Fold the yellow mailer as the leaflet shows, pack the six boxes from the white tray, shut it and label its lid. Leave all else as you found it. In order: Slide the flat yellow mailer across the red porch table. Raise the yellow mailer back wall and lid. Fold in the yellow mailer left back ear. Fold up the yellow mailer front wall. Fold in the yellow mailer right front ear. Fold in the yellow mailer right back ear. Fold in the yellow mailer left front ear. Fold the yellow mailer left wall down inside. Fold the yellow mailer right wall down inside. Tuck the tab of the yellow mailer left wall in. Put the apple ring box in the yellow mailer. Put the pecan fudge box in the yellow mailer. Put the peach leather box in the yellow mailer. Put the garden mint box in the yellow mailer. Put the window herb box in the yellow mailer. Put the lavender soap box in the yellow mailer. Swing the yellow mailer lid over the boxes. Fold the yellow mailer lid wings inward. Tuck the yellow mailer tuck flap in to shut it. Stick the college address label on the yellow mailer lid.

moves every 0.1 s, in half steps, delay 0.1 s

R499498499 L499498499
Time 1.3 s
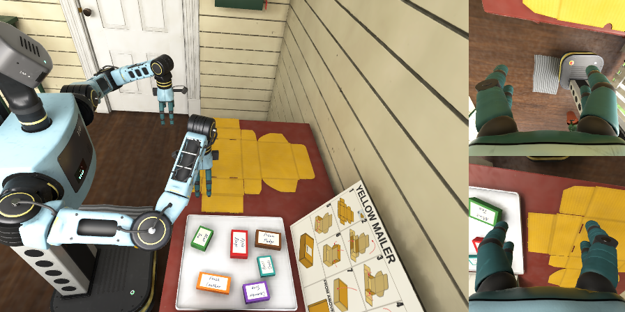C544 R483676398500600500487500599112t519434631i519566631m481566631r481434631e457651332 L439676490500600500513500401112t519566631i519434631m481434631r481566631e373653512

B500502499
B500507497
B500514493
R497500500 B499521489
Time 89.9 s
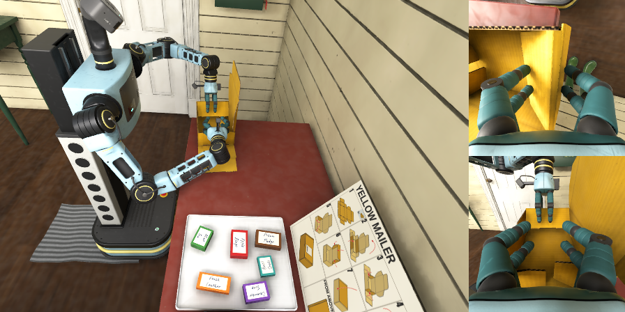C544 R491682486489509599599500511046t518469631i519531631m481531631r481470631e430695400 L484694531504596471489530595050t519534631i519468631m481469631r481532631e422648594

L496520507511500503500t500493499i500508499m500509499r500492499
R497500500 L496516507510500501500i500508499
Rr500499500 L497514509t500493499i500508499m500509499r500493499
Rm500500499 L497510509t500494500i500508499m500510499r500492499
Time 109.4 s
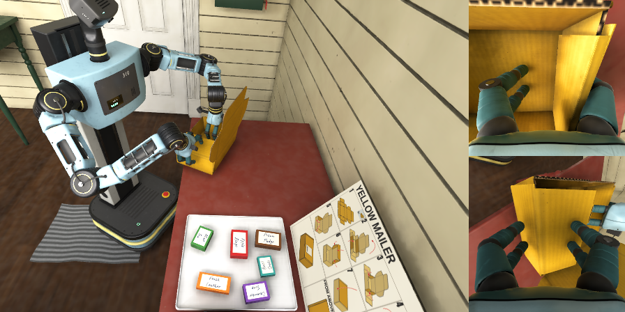C544 R471686442522582553532443575070t518459631i519545631m481545631r481459631e394676390 L492702491502600504539495592055t519536631i519465631m481462631r481536631e477653563

R502534507461502515500t500505500i500496500m500496501r500505500
R500530503466502512500i500495500m500494500 Lm500500501
R499530499471500511500t500505500i500499500m500499500r500505499
R500530497476500511500t500501500i500497501m500498501r500501500 Lm500501500
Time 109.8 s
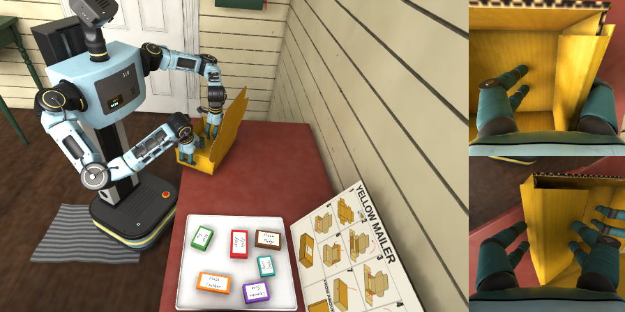C544 R471692443514593533537464586065t518463631i519544630m481544631r481463631e401672392 L492702491502600504539495592055t519536631i519465631m481462631r481536631e477653563

R498528496482500508500t500505499i500490500m500491500r500508499 Li500492500
R497522494486500506500i500489500m500490500
R497518494487500505500t500506500i500489500m500489500r500509499 Lm500502500
R496516493490500505500t500506500i500491500m500491500r500508499
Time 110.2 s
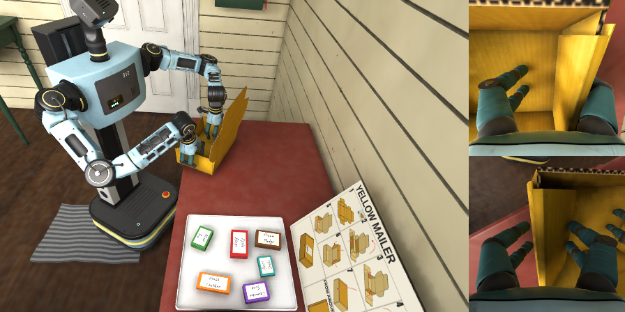C544 R471697442510597523538475589053t518468630i519538631m481538631r481470630e404670394 L492702491502600504539495592055t519536631i519464631m481462631r481536631e477653563

R497514492t500506499i500491499m500492499r500507499 Lm500503500
R495514490t500506499i500491499m500492499r500507499
R495510490501500499500t500506499i500492499m500492499r500506499 Li500492501m500504501
R494508489506500497500t500505500i500492499m500492499r500506499
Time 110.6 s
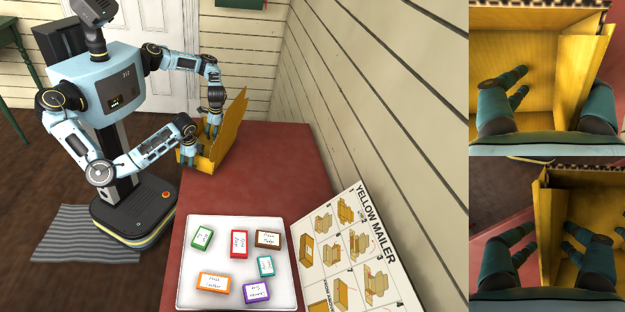C544 R471699441508598520538479590040t518475630i519531630m481532630r481476630e404670394 L492702491502600504539495592055t519536631i519464631m481462631r481536631e477653563

R495504487514500494500t500506500i500490499m500491499r500507499
R494500486522500491500t500506499i500489498m500490498r500508498 Lm500505501
R494496486535500486500t500506499i500488498m500489498r500509498
R494494486546500480500t500507499i500487497m500488497r500510498 Lm500506500
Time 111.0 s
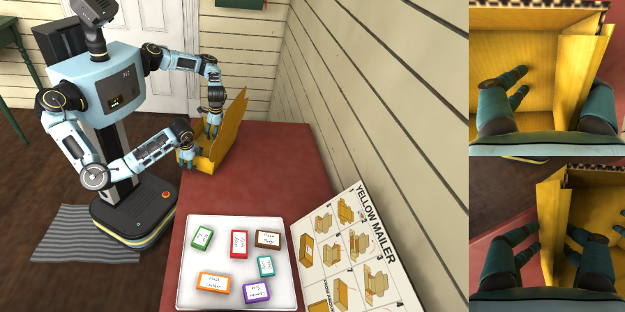C544 R470700440512595528537469588025t518483629i519524630m481524630r481484628e400672392 L492702491502600504539495592056t519536631i519464631m481462631r481536631e477653563

R495494487543500480500t500507499i500488497m500488497r500510498
R497494492528500488500t500507499i500487496m500488497r500511497
Rt500506498i500486495m500486496r500511496 Lm500506500
Rt500506498i500485495m500486495r500512495 Li500493501m500507500
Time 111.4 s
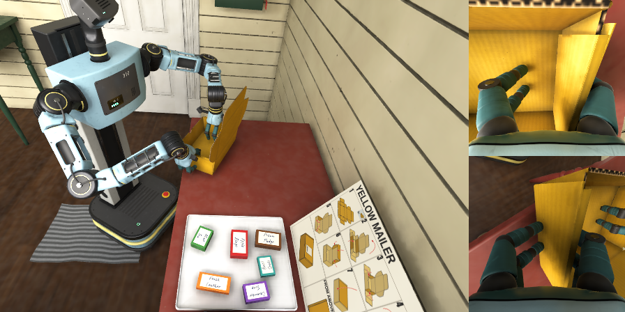C544 R469699439520586547534449579015t518488629i519519630m481519630r481488629e391677389 L492702491502600504539495592056t519536631i519464631m481463631r481536631e477653564

Rt500507497i500485494m500486494r500513494
Rm500486494r500514493
Rt500508496i500485494m500485494r500515493
Rt500509496i500484493m500485494r500516492 Lm500508500
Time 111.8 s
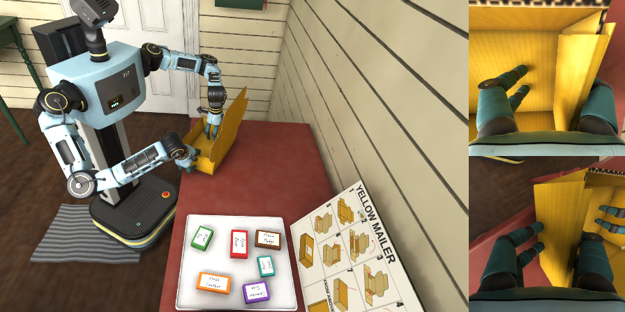C544 R469699439520585548534448578012t518488629i519517629m481517629r481489628e390678389 L492702491502600504539495592056t519536631i519464631m481463631r481536631e477653563

Rt500509496i500484493m500484494r500517492
Rt500509496i500484493m500484493r500518491
Rt500509496i500485493r500518490 L497514503
Rt500510495i500484492m500484492r500519489 Lt499500500
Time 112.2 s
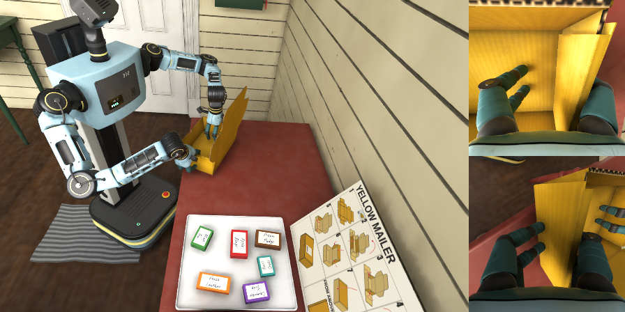C544 R469699439520585548534448579007t518490628i519514628m481514628r481490628e390678389 L492702491502600504539496592055t519536631i519464631m481463631r481536631e477653563

R499496499i500483492m500483492r500520489 Lm500508500
Rt500511495i500482491m500482491r500521488
Ri500481490m500481490r500522487
Rt500509496i500483492m500483492r500519490
R499500499t500506498i500488495m500488495r500514493
R499506499t500504499i500492497m500492497r500511495
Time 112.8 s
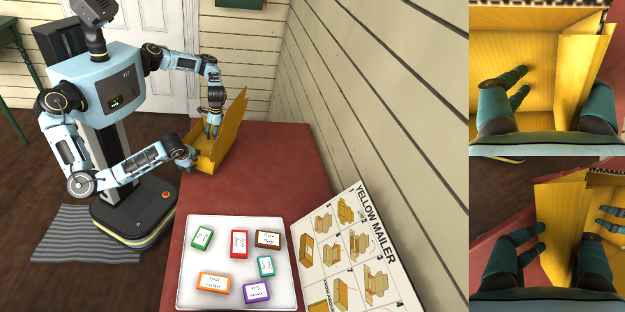C544 R469699438520586548534448579007t518491627i519514628m481514628r481491628e390678389 L492702491502600504539496592055t518536631i519464631m481464631r481536631e477653564

R499510499t500502499i500494497m500495497r500508496 Lt501500500
R500516500i500496498m500496498r500507497 Lm500508500
R500520500t500500501i500496498m500496498r500506498 Li500492502
R500522500t500499501i500496499m500496499r500504499 Lr500501500
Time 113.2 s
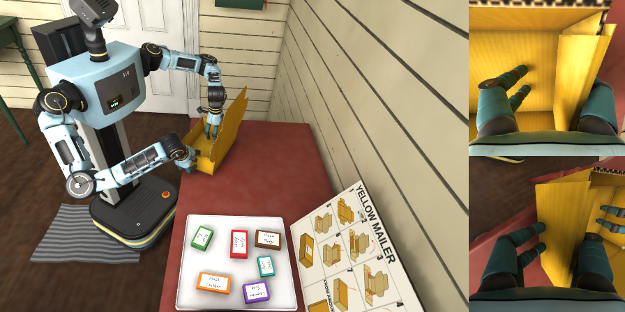C544 R469700438521585548533448578008t519491627i519516629m481516629r481492627e390678389 L492702491502600504539495592055t519536631i519464631m481465631r481536631e477653563

R500522503t500498502i500496499m500496499r500502500 Lm500506500
Ri500496499m500496499r500500501 Lm500500501r500501500
R500522503t500499500 Li500493501m500495500r500499500
R500520503i500496499m500497499r500499501 Lm500494500r500499500
R500508503490500505500t500499500i500497500m500498500 Lm500493500
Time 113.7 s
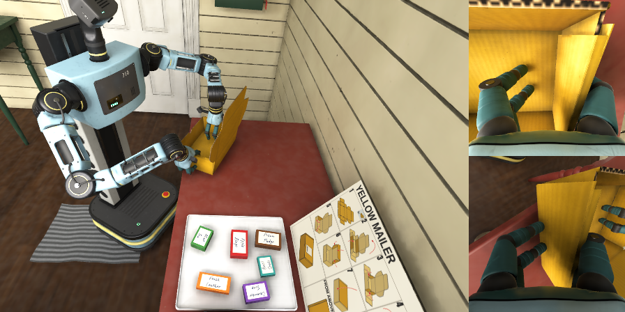C544 R469700438521585548533448578012t518489629i519517629m481517629r481492626e390678389 L492702491502600504539495592056t519536631i519464632m481471631r481536631e477653563

R502496504479500510500m500497500r500499501 Lm500494500
R503496506466498515500r500500501 Lm500494500
R502496507459498517500i500497499
R502500507455500518500t500504500i500495499m500495499r500504500 Lm500495500
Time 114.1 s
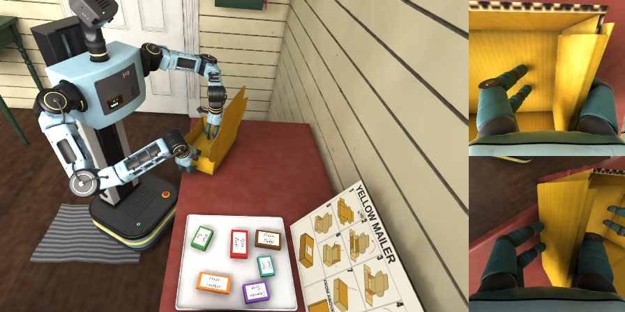C544 R470700438517590539536457583012t518488629i519516629m481516629r481491627e394676389 L492702491502600504539495592056t519536631i519464631m481466631r481536631e477653563

R500502506454500520500m500496499e563456524 Lm500496500
R500504506454500520500t500494503i500503503m500503503r500491504e564442519
R500506506457500520500t500491502r500489503e560436518 Li500494501
R500506503469500512500t500491502i500505503m500504503r500489503
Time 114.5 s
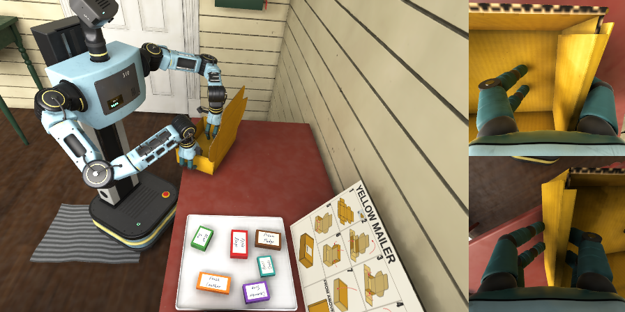C544 R470700439506599514538485591009t518489630i519514629m481514629r481490629e404668393 L492702491502600504539495592056t519536631i519464631m481462631r481536631e477653563

Rt500497500i500502501m500501501r500496501 Lm500499500
Rr500501500 Lm500501500
Rt500501500i500499500
Rt500501500 L499500499500500500500i500495501
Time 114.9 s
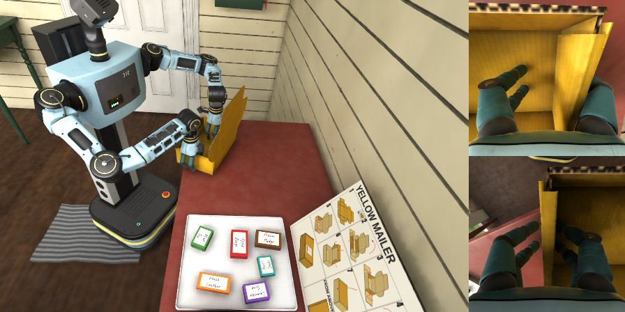C544 R470701439501600500539499592020t518482631i519518632m481518632r481481632e409663394 L492702491502600504539495592056t519536631i519463631m481462631r481536631e477653563

Lm500501500
Lm500502500
hold
Li500497500
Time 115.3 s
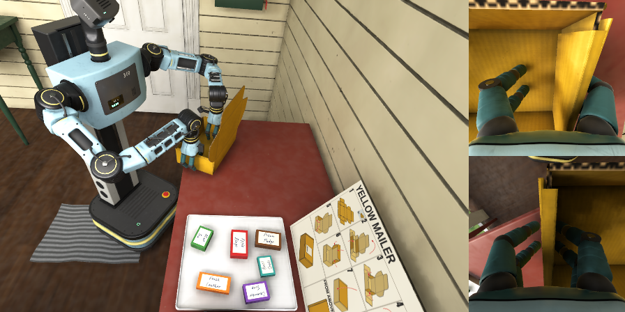C544 R470701439501600500539499592019t518482631i519517632m481518632r481482631e409663394 L492702491501600504539497592058t519536631i519462632m481463631r481536631e477653564

Li500498500
L497506500503500497500i500499499
R497500500499500501500e504490498 L494512500507500496500
Re504490498 L494514500i500500499
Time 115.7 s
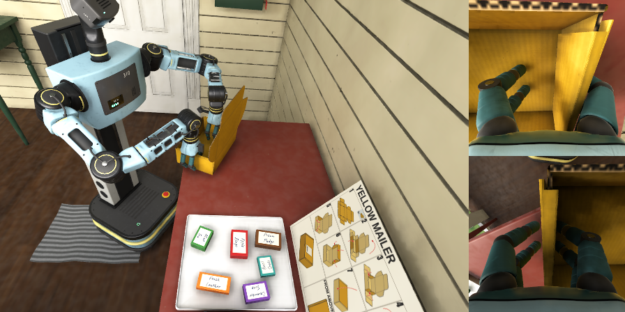C544 R470701439501600500539499592019t518482631i519517632m481518632r481482631e409663394 L492702491501600504539496592058t519536631i519461632m481464631r481536631e477653564

L494514500i500501500
R500500500
Li500501501
Lt499500500m500499501
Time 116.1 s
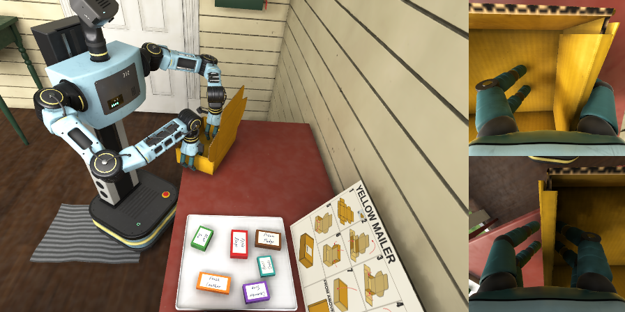C544 R470701439500600500539500592019t518482631i519517632m481518632r481482631e410662394 L492702491503600505539495592057t519536631i519462630m481465630r481536631e477653563

Rt500503500i500497500m500497500r500503500 Li500502501m500500501
Rt500503499i500494498m500494498r500505498 L499488504t500499500
R499502499t500501500i500498500m500498500r500502500e501492496 L502454510t500500501i500503501m500501501
R499504499t500503500i500496499m500496499r500504499e503488494 L505420513t500497500i500505501m500506500r500495500
R499506499497500500500t500509497i500486495m500487495r500513495 L505398515t500493499i500511499m500511499r500489499
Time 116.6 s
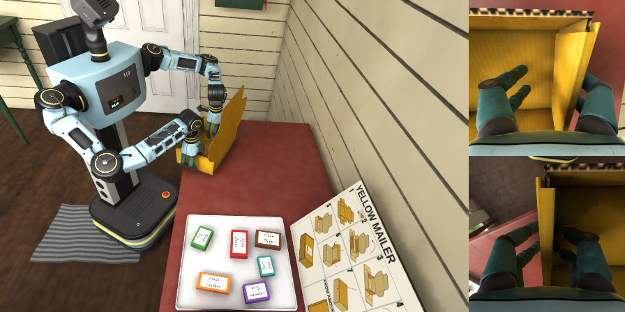C544 R470702439500600500539500592013t518485631i519514631m481514631r481486631e410661394 L492698492503600506539493592055t518536631i519464631m481465631r481536631e477652563

R497506500t500515493i500478489m500478489r500521489 L506402525497500500500t500499500i500501500m500501500r500499500
R499506499t500519490i500472483m500472483r500528483 L514412538492500503500t500495499i500507499m500507499r500493499
R499506499t500517491i500473483 L517446546486500506500t500499500i500501500m500501500r500499500
L518484545485500507500t500496499i500507499m500506499r500493499
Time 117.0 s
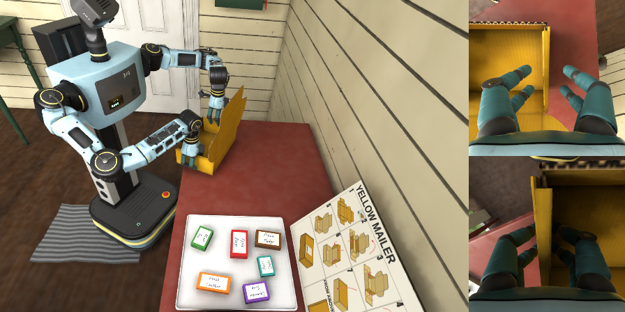C544 R470702439500600499539501592003t518490629i519509629m481509629r481490629e410660394 L494682497502600503539496592044t518530631i519471631m481472631r481529631e477646566

L512512534486500506500t500499500i500500501m500499500r500500501
L506518517t500496500i500506499m500506499r500494499
L500516506t500499501i500499501m500498501r500502501
L499514499
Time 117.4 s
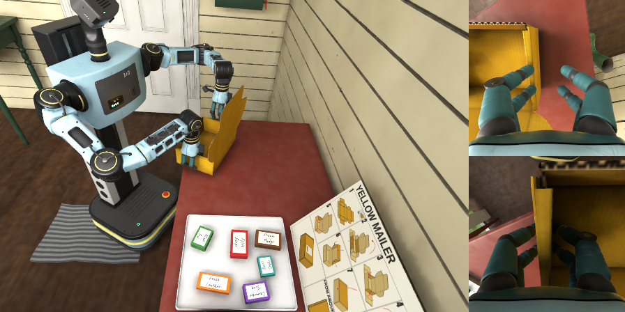C544 R470702439500600499539501592003t518490629i519509629m481509629r481490629e410660394 L496683502499600495539505592036t518527631i519475631m481475630r481525631e473645574

L499516499i500496501
L500522500i500496501m500496501
L500522500503500500500i500495501r500501500
Li500495502m500495501
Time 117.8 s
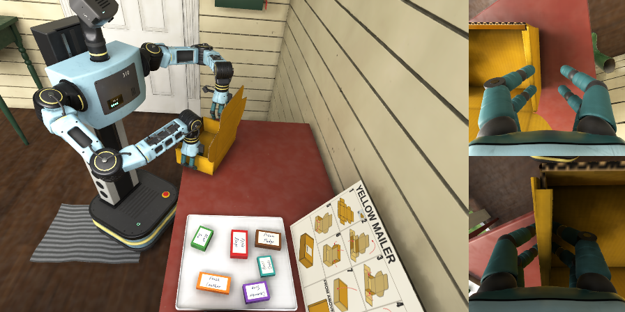C544 R470702439500600499539501592003t518490629i519509629m481509629r481490629e410660394 L496684502499600494539506592037t518528631i519475630m481475630r481527631e472645575

L500510500
L499496499i500494503m500495502
L499482499m500495502
L497468497i500494502m500495502
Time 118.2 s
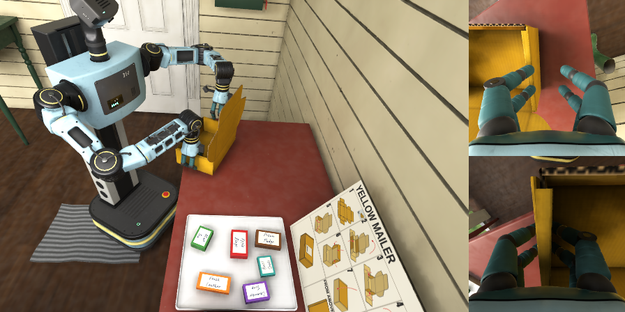C544 R470702439500600499539501592003t518490629i519509629m481509629r481490629e410660394 L496683502498600494539506592039t518528631i519473631m481473631r481528631e472645575

L497468497i500498501m500499501
L496480499i500502500m500502500
Li500503499m500503499
Lm500502499
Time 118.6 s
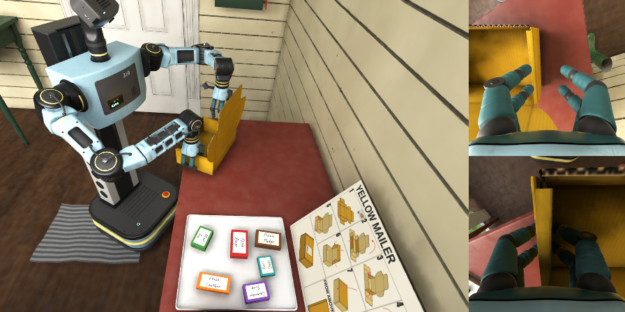C544 R470702439500600499539501592003t518490629i519509629m481509629r481490629e410660394 L496679502499600496539505592042t518528631i519470632m481471632r481528631e473644574

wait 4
L497498500
hold
hold
hold
B500499501
B503494505
B506486511
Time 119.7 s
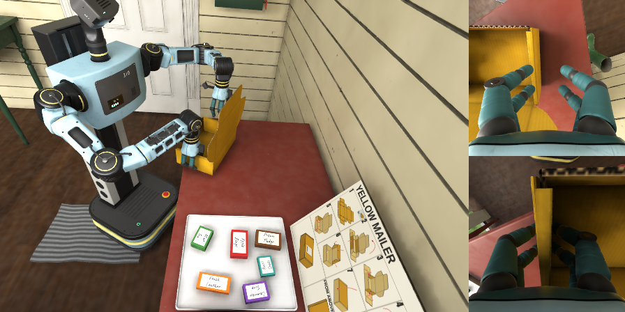C544 R470702439500600499539501592003t519490629i519509629m481509629r481490629e410660393 L496679502499600496539505592039t518528631i519472631m481472631r481528631e473644574

B510476518
B515467525
R497504494500500500500 B519460531
B521454536
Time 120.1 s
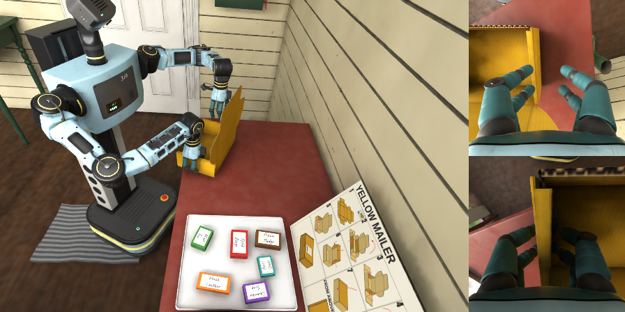C544 R472702434500600498534501594003t518490629i519509629m481509629r481490629e414660385 L495679498499600495534505594039t518528631i519472631m481472631r481528631e468644568

B524448540
B527444544
B528441546
B529439548
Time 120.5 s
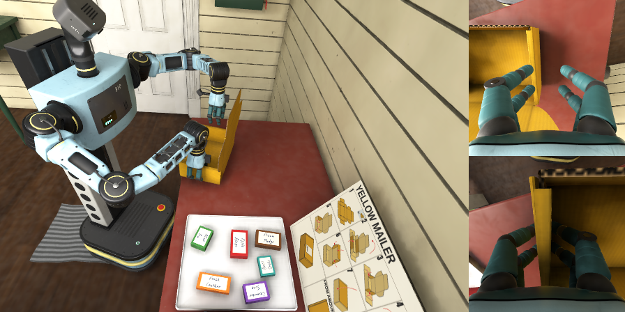C544 R477702422500600498522502597003t518490629i519509629m481509629r481490629e426660367 L492679488499600495523505597039t518528631i519472631m481472631r481528631e457644555

B529438548
B529440547
B527442545
B525446543
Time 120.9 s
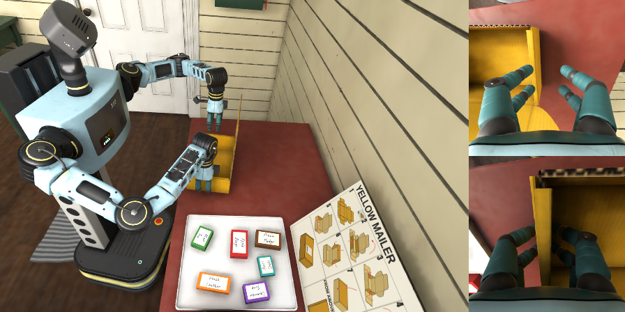C544 R485702409500600498510502600003t518490629i519509629m481509629r481490629e443660346 L491679477500600495510504599039t518528631i519472631m481472631r481528631e446644537

B523451539
B520457534
B517464528
Rt500515492r500527484 B513472521
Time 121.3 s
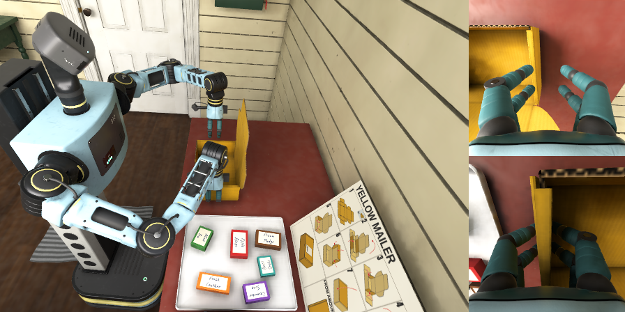C544 R494702398500600499496501600003t518490629i519509629m481509629r481490629e459660332 L491679466501600496496504600039t518528631i519472631m481472631r481528631e439644521

B509480515
B504490508
hold
hold
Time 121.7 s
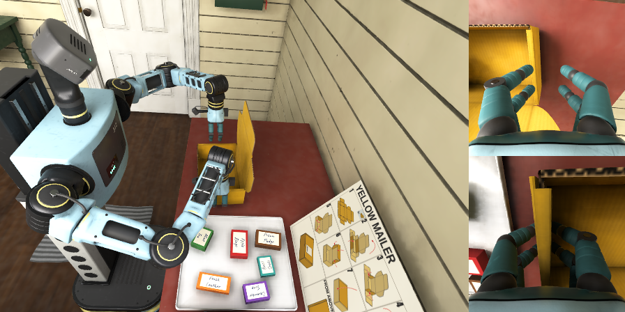C544 R498702394500600499491501600003t518490629i519509629m481509629r481490629e467660326 L492679461501600496491504600039t518528631i519472631m481472631r481528631e437644515

hold
hold
hold
R500498497t500514493i500476485m500476486r500525485 L491478524493498496500t500501500
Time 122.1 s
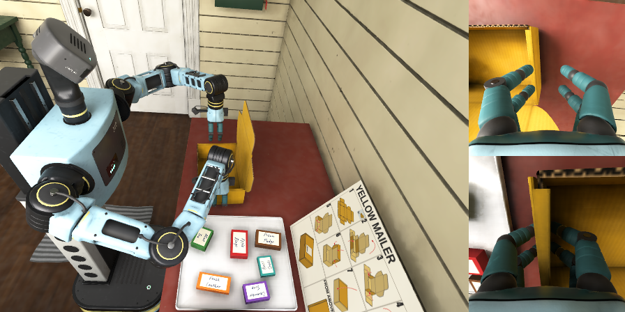C544 R498702394501600498491502600003t518490629i519509629m481509629r481490629e466660326 L492679462501600496491505600039t518528631i519472631m481472631r481528631e437644515

R500496497500498500500t500510496i500482491m500482491r500519491 L480460550484496493500t500502500i500498500m500498500r500502500
R501496499t500504498i500494497m500494497r500507497 L471458569471496487500
R500494500500498500500t500499500i500501500m500501500r500499500 L465472575463498481500t500503500i500497500m500497500r500503500
R499494499500498500500t500497500i500503500m500503500r500497500 L464484573457498476500
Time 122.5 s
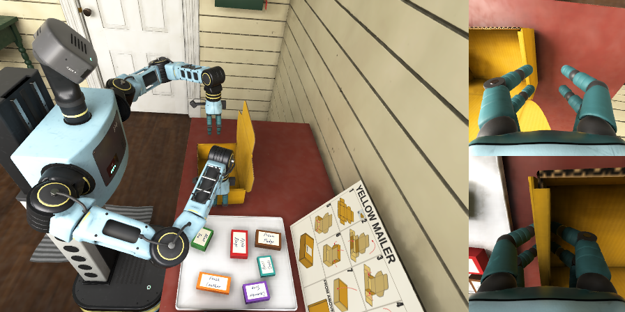C544 R498702394500600498491502600004t518489629i519509629m481510629r481489629e466660326 L489674469505599487490513599042t518529631i519471631m481471631r481529631e427640520

R500488497500498500500t500500499i500500499m500500499r500500499 L465488569457498476500
R500454497t500499500i500501500m500501500r500499500e513460495 L476492549470498482500
R500414497503498500500t500494500i500507500m500506500r500494500e522424491
R500386497t500490501i500511501m500511501r500490501e527390489
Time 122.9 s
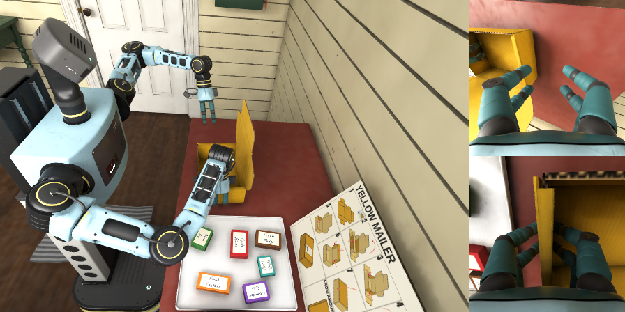C544 R498699394500600498490502599008t518487629i519512629m481512629r481487629e467658326 L484672480517592464493538592046t518531631i519469631m481469631r481531631e402627523

R498382487503496500500t500492501m500510501e518390481
R501406438501482501500t500483501i500518501m500518501r500483501e498414441 L499498499
R505438381501462501500t500480501i500521501m500521501r500479501
R525470342500436503500
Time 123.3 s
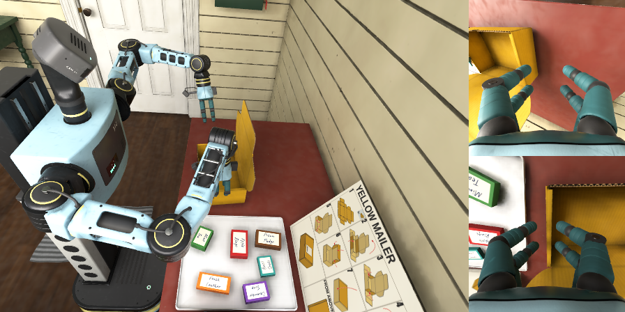C544 R499681391501600500486500599032t518475630i519524630m481524630r481477630e470641321 L484672481518591462493540591046t518531631i519469631m481469631r481531631e400626523

R546490337499414501500
R557502361499400501500
R557506394497392500500
R550508429497388500500
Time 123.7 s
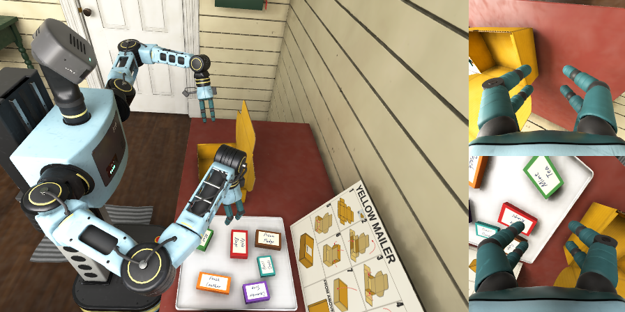C544 R505677365500600501444499583065t518459631i519540631m481540631r481460631e463639303 L484672481518591462493540592046t518531631i519469631m481469631r481531631e400626523

R543514455497388500500
R536536471499396499500e500502500
R531554479499410499500
R521546487499440499500
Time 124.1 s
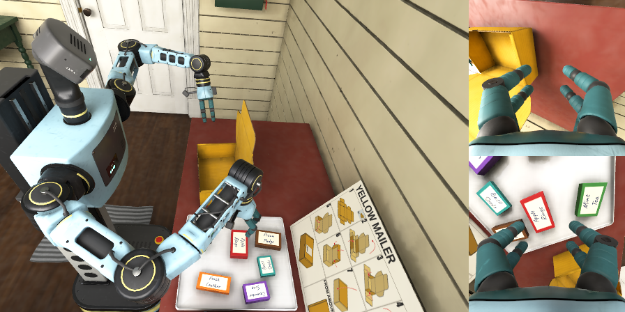C544 R513680356499600500405499531066t518459631i519541631m481541631r481459631e462639301 L484672481518591462493540592046t518531631i519469631m481469631r481531631e400626523

R510526493499468499500
hold
hold
R499500499501500499500
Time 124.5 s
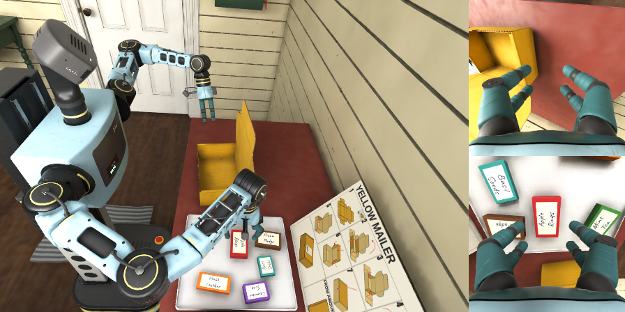C544 R516686354500600500400500504066t518459631i519541631m481541631r481459631e462640301 L484672481518591462493540592046t518531631i519469631m481469631r481531631e400626523

R499500499
hold
hold
hold
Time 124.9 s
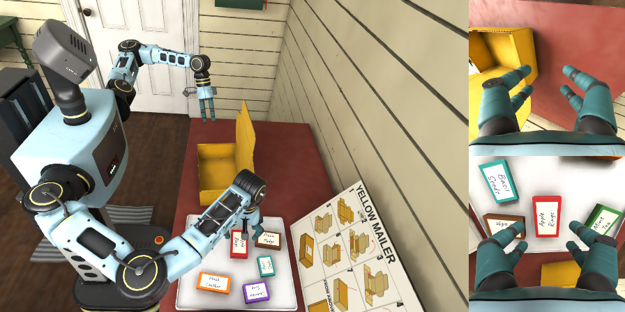C544 R516686354500600500400500504066t518459631i519541631m481541631r481459631e462640301 L484672481518591462493540592046t518531631i519469631m481469631r481531631e400626523

R497498497
R496498496
hold
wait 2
R499540499
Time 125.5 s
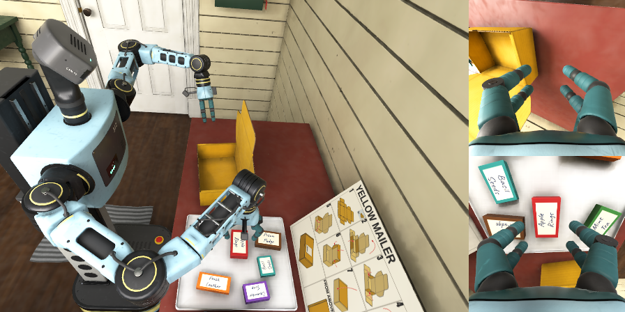C544 R516686354500600500400500504066t518459631i519541631m481541631r481459631e462640301 L484672481518591462493540592046t518531631i519469631m481469631r481531631e400626523

R499576499t500501500i500499500m500499500r500501500
R497590497t500505500i500493500m500493500r500507500
R497576497t500504500i500496500m500496500r500504500
R497548497t500506500i500492500m500492500r500508500
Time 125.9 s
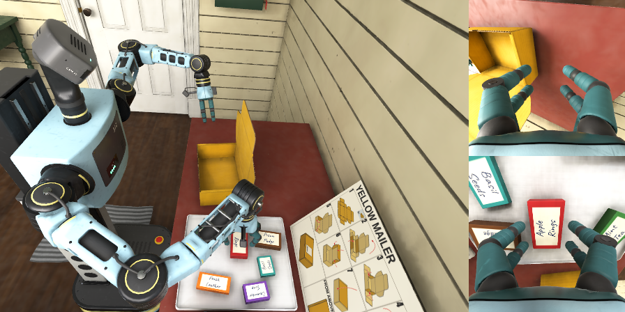C544 R516697354500600500400500504060t518462631i519538631m481538631r481462631e461644301 L484672481518591462493539592046t518531631i519469631m481469631r481531631e400627523

Rt500503500i500498500m500498500r500502500
Rt500505500i500492499m500492499r500508499
Rt500509499i500487498m500487498r500514498
Rt500514498i500479496m500479496r500521496
Rt500515497i500477494m500477494r500524494
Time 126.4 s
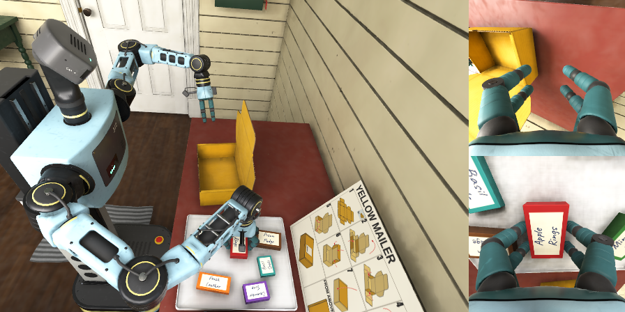C544 R516702354500600500400500504050t518467631i519533631m481533631r481467631e461647301 L484672481518591462493540592046t518531631i519469631m481469631r481531631e400626523

Rt500515497i500476494m500476494r500524494
R499494499
R499462499i500477494
R497424500500502500500t500514497m500477494r500523494
R493388502500518500500
R487372505500538500500
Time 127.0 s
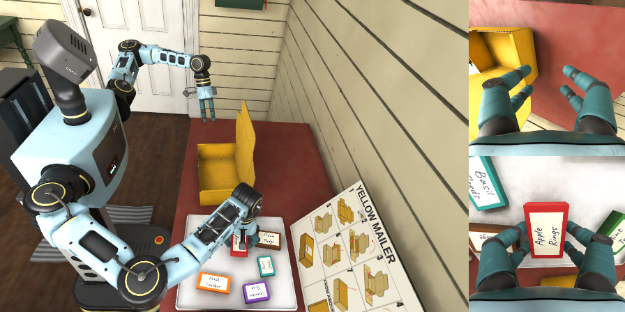C544 R516696354500600500400500505048t518468631i519532631m481532631r481468631e461645300 L484672481518591462493539592046t518531631i519469631m481469631r481531631e400626523

R478396509500566500500t500513498i500478495m500478495r500522495e506458503
R471432516500588500500e506474506
R463466531500604503500e506486508
R457482548501610501500e509494514
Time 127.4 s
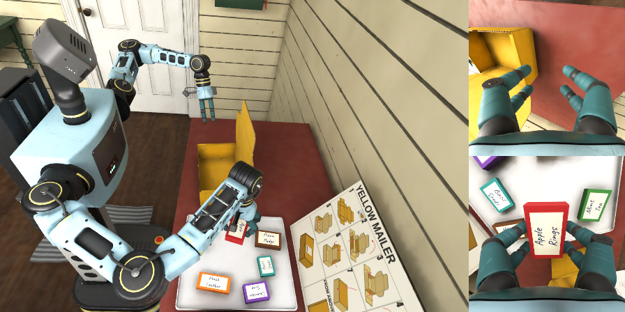C544 R513678356501600500407501537048t518468631i519532631m481532631r481468631e461638300 L484672481518591462493540592046t518531631i519469631m481469631r481531631e400626523

R447492579501610501500
R438494612501606501500
R436496640501594501500e539496584
R439498657501578501500e541480602
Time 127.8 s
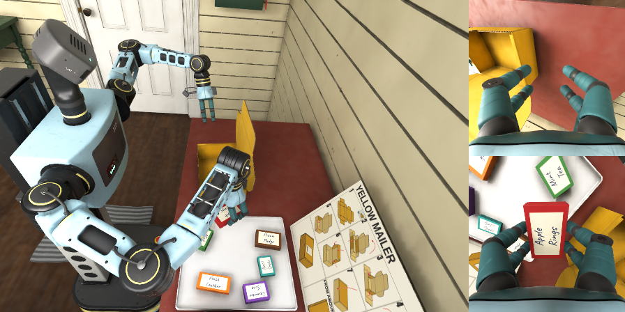C544 R505676368501600500449500586048t518467631i519532631m481532631r481468631e464638305 L484672481518591462493539592046t518531631i519469631m481469631r481531631e400626523

R451498665501554501500e540474626
R464500669501532501500e529480644
R476498673e517484654
R482500676501506499500
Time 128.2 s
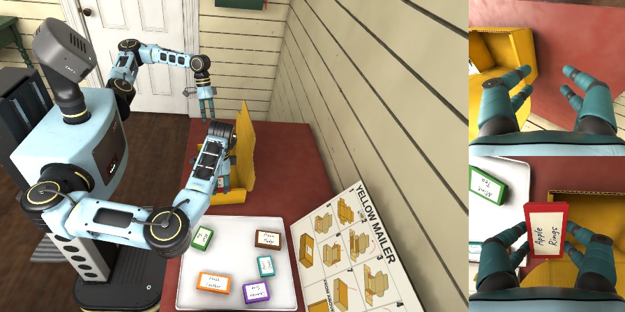C544 R497676393500600499483501599048t518467631i519532631m481532631r481468631e471634326 L484672481518591462493539592046t518531631i519469631m481469631r481531631e400626523

R485498676
R485500667
R488500615
R492498558
